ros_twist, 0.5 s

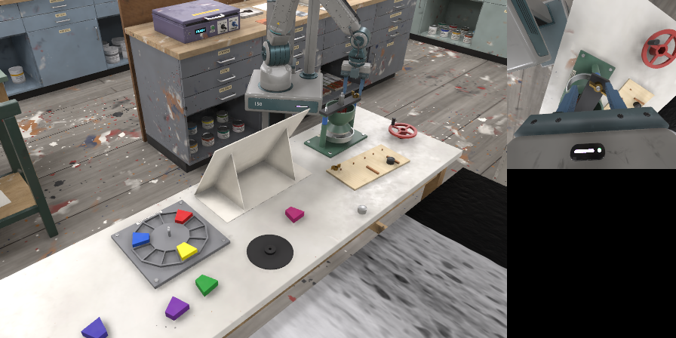R 234 338 203, -1 0 -100, 16 99 0, 52. Base. Camera 1891 156 952, -81 -12 -58, -14 99 0

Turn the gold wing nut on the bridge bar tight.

twist: {linear: {x: 0.022, y: -0.006, z: -0.001}, angular: {x: -0.01, y: 0.01, z: 0.12}}
gripper: {position: 0.052}
cmd_vel: {linear: {x: 0.000, y: 0.000}, angular: {z: 0.000}}
